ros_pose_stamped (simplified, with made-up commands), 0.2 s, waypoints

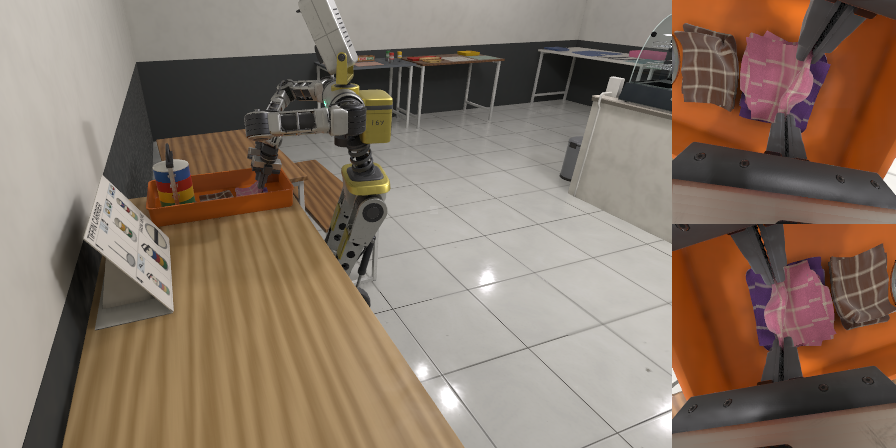R 390 -140 66, 21 29 -93, 94 20 27, 3. L 377 -49 69, 30 -12 -95, -94 -21 -27, 2. Base. Camera 275 1588 760, -11 -87 -48, -99 13 0
right_pose: {position: {x: 0.3897, y: -0.1396, z: 0.0660}, orientation: {x: -0.604, y: -0.776, z: -0.182, w: 0.008}}
right_gripper: {position: 0.0026}
left_pose: {position: {x: 0.3772, y: -0.0491, z: 0.0686}, orientation: {x: -0.763, y: 0.625, z: -0.157, w: 0.047}}
left_gripper: {position: 0.0019}
base: {forward: 0.0000, left: 0.0000, turn_left: 0.000}

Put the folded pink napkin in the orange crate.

right_pose: {position: {x: 0.3788, y: -0.1420, z: 0.0550}, orientation: {x: -0.606, y: -0.776, z: -0.173, w: 0.016}}
right_gripper: {position: 0.0006}
left_pose: {position: {x: 0.3651, y: -0.0518, z: 0.0569}, orientation: {x: -0.766, y: 0.625, z: -0.148, w: 0.035}}
left_gripper: {position: 0.0035}
